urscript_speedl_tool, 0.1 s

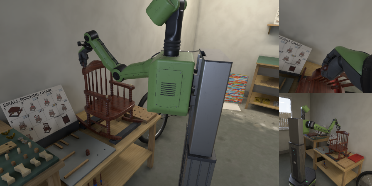R -370 343 1276, 0 100 0, -65 0 76, 12, tips 14 31 124, 23 57 125, 5 59 126, -10 43 56. Base. Camera 838, 1 39 92, 100 -3 0

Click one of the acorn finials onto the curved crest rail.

speedl(in_tool([0.009, -0.001, 0.027, 0.00, 0.00, 0.00]), a=5)
rq_move(253)
set_thumb([0.000, 0.000, 0.000])
set_index([0.000, 0.000, 0.000])
set_middle([-0.004, -0.010, -0.001])
set_ring([0.000, 0.000, 0.000])
set_base([0.000, 0.000, 0.00])
